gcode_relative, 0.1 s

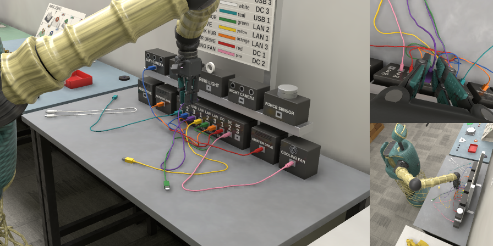R 757 -181 167, 2 -1 -100, 12 99 -1, 15. Camera -379 -1265 751, 66 64 -39, 70 -71 1

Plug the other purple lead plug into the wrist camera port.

G91 G1 X4.0 Y24.9 Z3.8 A0.0 B0.0 C0.0 S0.0
